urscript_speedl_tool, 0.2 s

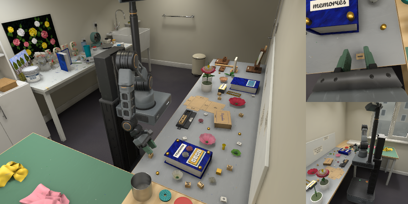R -52 818 826, 59 75 -31, -46 -1 -89, 36. Base. Camera 1677, -3 53 85, 100 5 0

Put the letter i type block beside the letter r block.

speedl(in_tool([-0.014, 0.022, 0.008, -0.04, -0.01, 0.03]), a=5)
rq_move(158)
set_base([0.000, 0.000, 0.00])
